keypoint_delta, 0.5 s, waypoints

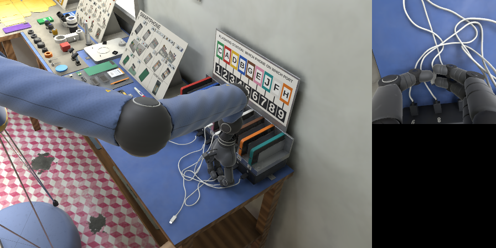R 132 993 835, -7 100 -4, -42 0 91, 0, tips 0 -13 157, 15 7 161, -15 12 160. Base. Camera 1001, 1 66 75, 100 -1 0

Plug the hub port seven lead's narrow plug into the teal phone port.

R501500500496499501500499493t500503499i500498498m500497499 B500500500
